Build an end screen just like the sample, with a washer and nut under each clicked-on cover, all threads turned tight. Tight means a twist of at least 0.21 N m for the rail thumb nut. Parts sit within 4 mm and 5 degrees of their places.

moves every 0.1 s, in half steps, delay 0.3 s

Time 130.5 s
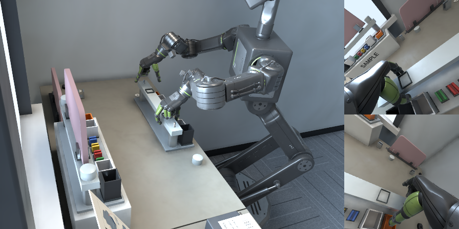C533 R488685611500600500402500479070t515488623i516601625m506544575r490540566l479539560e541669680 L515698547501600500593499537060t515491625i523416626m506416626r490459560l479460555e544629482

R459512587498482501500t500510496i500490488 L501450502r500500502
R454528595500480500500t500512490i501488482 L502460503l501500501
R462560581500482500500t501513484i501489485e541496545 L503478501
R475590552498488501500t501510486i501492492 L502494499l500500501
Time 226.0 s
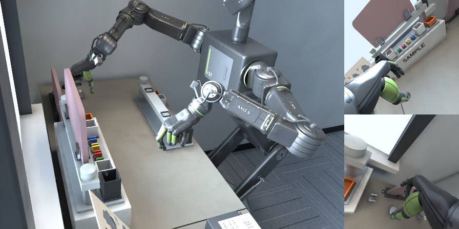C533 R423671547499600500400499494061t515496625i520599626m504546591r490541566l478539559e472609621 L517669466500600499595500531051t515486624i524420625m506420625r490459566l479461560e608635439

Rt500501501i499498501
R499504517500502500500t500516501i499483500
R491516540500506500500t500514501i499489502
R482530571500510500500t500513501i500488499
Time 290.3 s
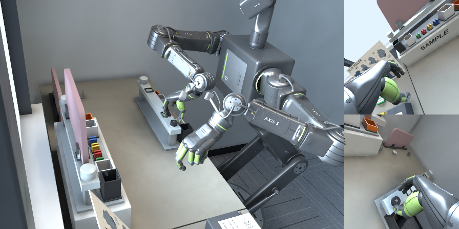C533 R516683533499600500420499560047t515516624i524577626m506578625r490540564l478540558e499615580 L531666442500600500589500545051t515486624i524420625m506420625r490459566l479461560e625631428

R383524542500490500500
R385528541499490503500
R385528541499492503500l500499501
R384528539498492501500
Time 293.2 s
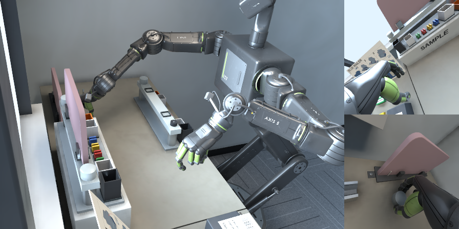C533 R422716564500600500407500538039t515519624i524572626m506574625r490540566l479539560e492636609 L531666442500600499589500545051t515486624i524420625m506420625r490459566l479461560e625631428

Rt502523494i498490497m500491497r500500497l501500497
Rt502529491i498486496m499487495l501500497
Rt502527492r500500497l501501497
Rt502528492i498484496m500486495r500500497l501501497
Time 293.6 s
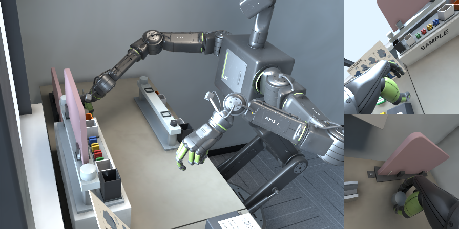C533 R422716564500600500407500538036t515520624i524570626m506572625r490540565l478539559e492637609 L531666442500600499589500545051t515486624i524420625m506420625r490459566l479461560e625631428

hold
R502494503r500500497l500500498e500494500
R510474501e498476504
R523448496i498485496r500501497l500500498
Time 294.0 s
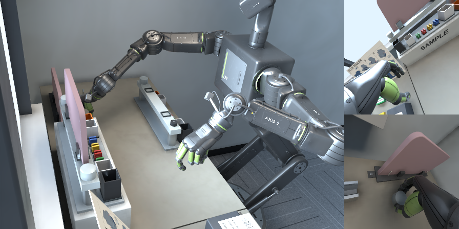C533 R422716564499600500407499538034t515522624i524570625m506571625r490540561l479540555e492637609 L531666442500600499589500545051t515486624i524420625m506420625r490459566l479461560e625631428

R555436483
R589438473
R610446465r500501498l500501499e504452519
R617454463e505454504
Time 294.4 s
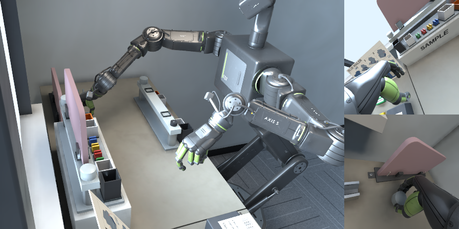C533 R425709563499600500407499538034t515522624i524570626m506571625r490540558l479540553e492629612 L531666442500600500589500545051t515486624i524420625m506420625r490459566l479461560e625631428

R619458462e504464491
R619460462r499501499l500501499e504468484
R619460462e504470472
R622462462e505472465
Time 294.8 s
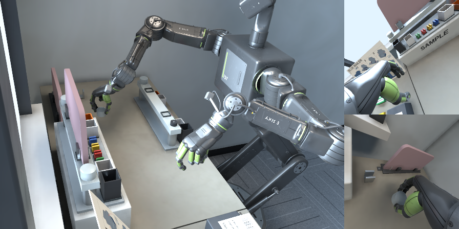C533 R448698556499600500407499538034t515522624i524570626m506571625r490541557l478541552e493619614 L531666442500600499589500545051t515486624i524420625m506420625r490459566l479461560e625631428

R622462462e505476457
R621460461e508474447
R620460459501500497500
R621460461
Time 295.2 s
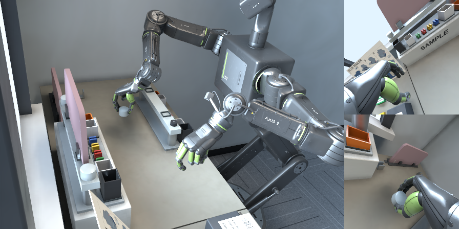C533 R474690547498600500407499538034t515522624i524569626m507571625r490542556l478542551e494613608 L531666442500600499589500545051t515486624i524420625m506420625r490459566l479461560e625631428

R619464462
R616468464e525478417
R598480470e533466422
R576496476e533472434
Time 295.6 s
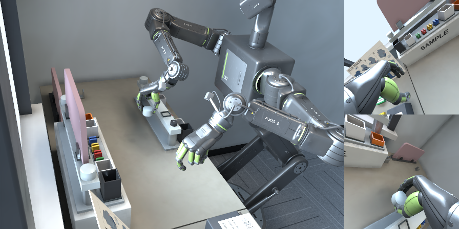C533 R499681539499600500407499537034t515522624i524569626m507571625r490542556l478542551e497609594 L531666442500600499589500545051t515486624i524420625m506420625r490459566l479461560e625631428

R549516485
R528530493e502528468
R513524499e495530484
R505510501
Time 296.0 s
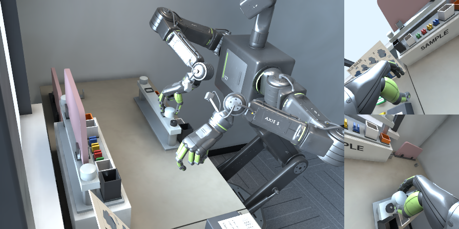C533 R518679532499600500407499537034t515522624i524569626m507571625r490542556l478542551e503604580 L531666442500600499589500545051t515486624i524420625m506420625r490459566l479461560e625631428

hold
hold
hold
hold
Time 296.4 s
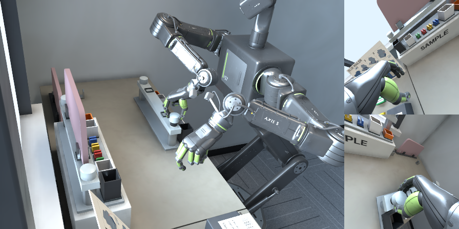C533 R521683532500600500407500538034t515522624i524569626m507571625r490542556l478542551e502608578 L531666442500600499589500545051t515486624i524420625m506420625r490459566l479461560e625631428

R499500503t503533489i498482495m499484495r500501500
R499502503497502499500t505545480i497476491m499477491
R499508503t505547478i496475491
R502512503t505548477i496474490m499475490
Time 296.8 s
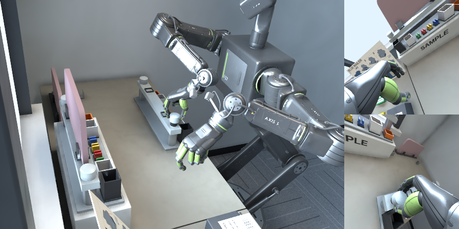C533 R521683532500600500407500537033t515522624i524569625m506571625r490542556l478542551e502608578 L531666442500600499589500545051t515486624i524420625m506420625r490459566l479461560e625631428

R502512503
R501512502e495520496
R501508502e497522495
hold
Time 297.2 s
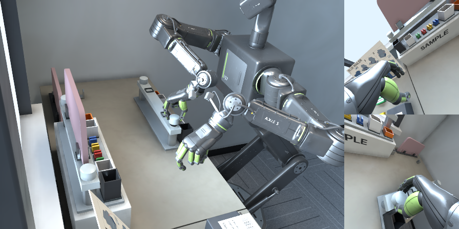C533 R521685532500600499408501538032t515523624i525569625m506571625r490543556l478542551e502609578 L531666442500600499589500545051t515486624i524420625m506420625r490459566l479461560e625631428

hold
hold
hold
R499506503
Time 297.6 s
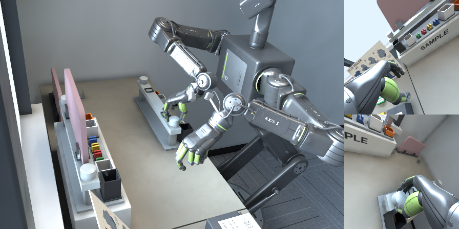C533 R521687532500600499408500538032t514523624i526568625m506571625r490543556l478542551e501612578 L531666442500600499589500545051t515486624i524420625m506420625r490459566l479461560e625631428

R499514503
R499518503
R502518503e497526495
R502522503t507548477i495474490m500475489e493538497
R502528503e493540497
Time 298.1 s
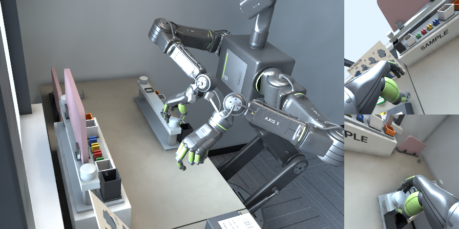C533 R521689531500600499408501538032t514523624i526568625m506571625r490543556l478542551e501613577 L531666442500600499589500545051t515486624i524420625m506420625r490459566l479461560e625631428

Re499528494
hold
hold
hold
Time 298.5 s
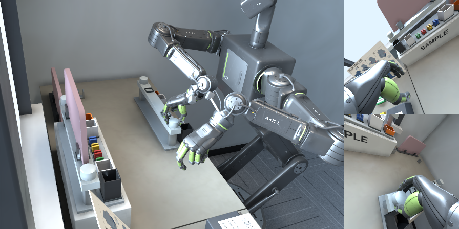C533 R521690532499600499408500539032t515522624i526568625m507571625r490543556l478542551e499618578 L531666442500600499589500545051t515486624i524420625m506420625r490459566l479461560e625631428

R501518502
R501512502
R501506502
R501500502e506484494
R501496502e509476492
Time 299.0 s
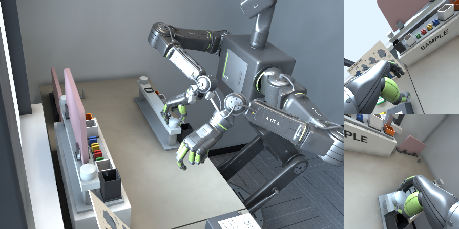C533 R521690532499600499408500539032t515522624i526568625m507571625r490543556l478542551e499618578 L531666442500600499589500545051t515486624i524420625m506420625r490459566l479461560e625631428

R501494502e507478496
Re505486497
hold
R501494502
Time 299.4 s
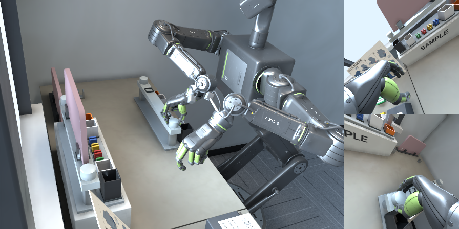C533 R521689532500600499408500538032t515522624i526568625m507571625r490543556l478542551e500614577 L531666442500600499589500545051t515486624i524420625m506420625r490459566l479461560e625631428

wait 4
R501492502
hold
hold
Rt502527492i497487496m499487495
Rt500501500i500500501m500499500
Rt500498500i500502500m500502500
Rt500496500i500504500m500504500
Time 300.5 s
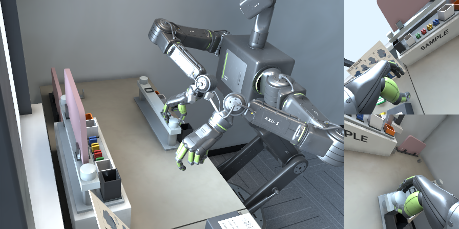C533 R521689532500600499408500538033t515522624i526568625m507571625r490543556l478542551e501613577 L531666442500600499589500545051t515486624i524420625m506420625r490459566l479461560e625631428

Rt500490499i500510499m500510499r500499502l500499501
Rt500490499i498512499m499512499r500500504l501497503
Rt500495500i498507500m499506500r500499503l500499504
Rt500501500i498501500m499499500r500498506l500499503
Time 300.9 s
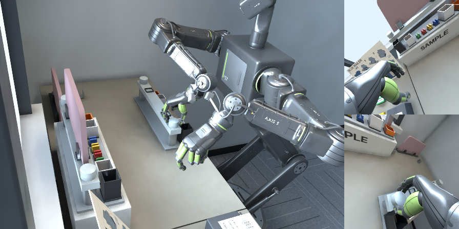C533 R521688531500600499408500538043t515517624i526574625m507576625r490543556l478542551e501613577 L531666442500600499589500545051t515486624i524420625m506420625r490459566l479461560e625631428

R502486503l500501504
R502462503m500497500r500500503l501499504e504472507
R484448516503498501500t500505500i500496500m500495500r500500503l501499504e502454527
R452446538503492501500t500507500i500497500m500498500e492452565
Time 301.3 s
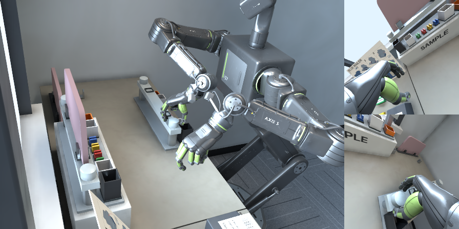C533 R521688532500600499408501538054t515512624i524580625m506582625r490541562l478540555e501613577 L531666442500600499589500545051t515486624i524420625m506420625r490459566l479461560e625631428

R425464558504488500500t501522497i499490499m500491498r500499500l500500499
R407490571507484500500t500506500i499497500m500497500r500500501l500501500
R401508575509482499500t502518496i499489499m500489498r500500498l500501498
R401516575509482499500t500489502i501504501m500503502r500500501l501500501
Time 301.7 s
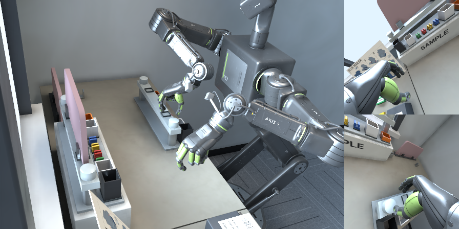C533 R511678538500600501406499534039t515522624i524575625m506576625r490540565l479539559e499604591 L531666442500600500589500545051t515486624i524420625m506420625r490459566l479461560e625631428

R402518574507484500500m500504501r500500501e497508604
R403520576507484500500l500500501e505506599
R402518577508482502500l500500501
R402518577508482502500
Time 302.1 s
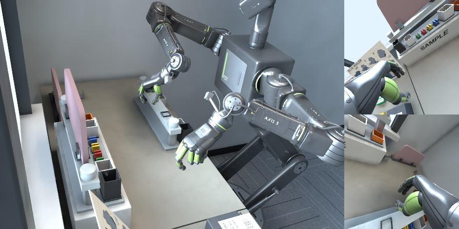C533 R489681554500600508402499521036t516523624i524574626m506574625r490540565l479539559e496606615 L531666442500600499589500545051t515486624i524420625m506420625r490459566l479461560e625631428

R401518575507484500500
R401520575507484500500e517518564
R401520575508482502500e516528558
R402518574508482502500e514540555
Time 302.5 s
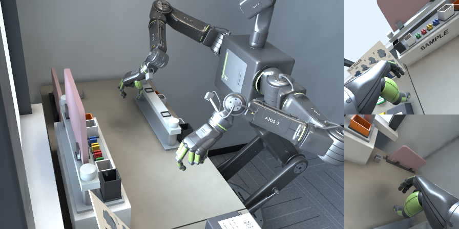C533 R468685571499599513400498508043t515517625i524576626m506576625r490540566l479539560e499610634 L531666442500600499589500545051t515486624i524420625m506420625r490459566l479461560e625631428

R403518576507484500500e512532539
R401518575507484500500
R401516573507484500500e505530520
R401518573507484500500e500536512
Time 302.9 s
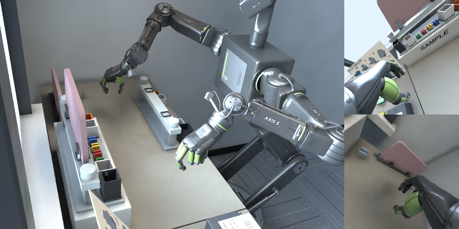C533 R446690587497598519400498496043t515517625i524576626m506576625r490540566l479539560e502616645 L531666442500600499589500545051t515486624i524420625m506420625r490459566l479461560e625631428

R401520573507482503500e496530500
R403522572507480503500e490524487
R416524562507484500500
R433528547505488501500
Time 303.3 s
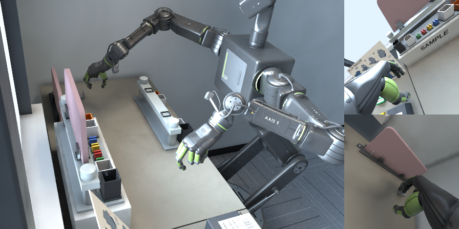C533 R424694604495597525401499483043t515517625i524576626m506576625r490540566l479539560e502622648 L531666442500600499589500545051t515486624i524420625m506420625r490459566l479461560e625631428

R453532530502492503500
R472540516
R487534505
R496518500500500500500
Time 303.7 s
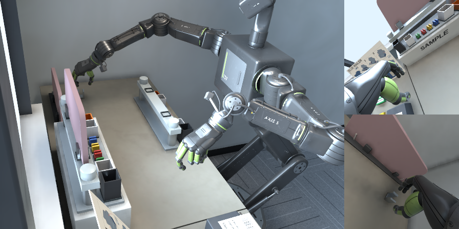C533 R409700615492596528403500474043t515517625i524576626m506576625r490540566l479539560e500626644 L531666442500600499589500545051t515486624i524420625m506420625r490459566l479461560e625631428

hold
hold
hold
hold
